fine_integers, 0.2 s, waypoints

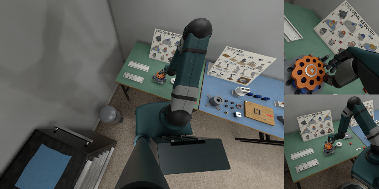R 528 -99 113, 3 -1 -100, 97 -23 3, 16, tips 16 31 124, 24 63 126, 7 62 125. Base. Camera -4 169 926, 36 -2 -93, -7 -100 0
52806,-9923,11305,24417,19312,230,1623,1565,3137,12424,2406,6276,12574,673,6243,12511,0,0,0

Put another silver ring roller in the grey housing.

52811,-9872,11500,24417,19312,230,1444,1566,3202,12422,2406,6141,12570,678,6183,12517,-6,0,4
